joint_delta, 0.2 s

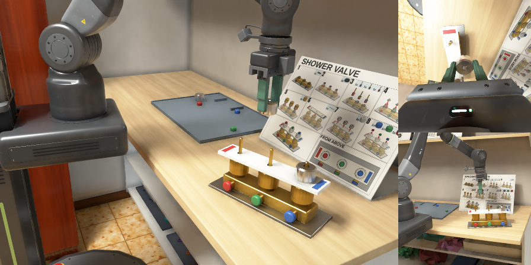R joints 29 39 85 0 56 35, 468 -297 1019, 0 1 -100, 90 44 1, 41. Torso joints 539. Base. Camera 53 -951 1258, 33 86 -38, 94 -34 2

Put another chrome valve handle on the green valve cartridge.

R549511468496521453490 B500500500
